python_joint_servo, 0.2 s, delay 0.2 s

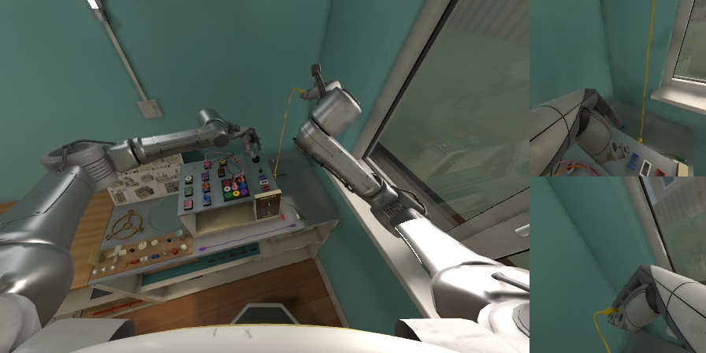R joints 45 28 -34 123 -9 -95 122, 700 -136 1387, 77 47 -43, 56 -82 10, 2, tips 16 36 134, 18 60 135, 7 49 68, -11 46 61. L joints 63 44 -68 94 71 -40 48, 715 36 1134, -20 -43 -88, -91 41 0, 22, tips 14 -24 134, 16 -77 135, 7 -47 80, -11 -44 71. Torso joints 941. Base. Head 0 49. Camera 136 0 1636, 66 0 -75, 0 -100 0
right.servo_j([0.780, 0.484, -0.586, 2.142, -0.154, -1.654, 2.121])
right.gripper.move(0.002)
right.move_thumb(0.016, 0.036, 0.134)
right.move_index(0.018, 0.060, 0.135)
right.move_middle(0.007, 0.049, 0.068)
right.move_ring(-0.011, 0.046, 0.061)
left.servo_j([1.105, 0.771, -1.188, 1.635, 1.233, -0.690, 0.840])
left.gripper.move(0.022)
left.move_thumb(0.014, -0.024, 0.134)
left.move_index(0.016, -0.077, 0.135)
left.move_middle(0.007, -0.047, 0.080)
left.move_ring(-0.011, -0.044, 0.071)
torso.move(0.941)
base.move(0.000, 0.000, 0.000)
head.move(0.001, 0.850)

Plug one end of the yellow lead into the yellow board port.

right.servo_j([0.928, 0.486, -0.525, 2.207, 0.001, -1.701, 2.032])
right.gripper.move(0.000)
right.move_thumb(0.020, 0.044, 0.132)
right.move_index(0.019, 0.052, 0.133)
right.move_middle(0.007, 0.049, 0.069)
left.servo_j([1.144, 0.626, -1.203, 1.407, 1.395, -0.660, 0.606])
left.move_index(0.017, -0.078, 0.136)
left.move_ring(-0.011, -0.044, 0.072)
torso.move(0.939)
head.move(-0.001, 0.850)
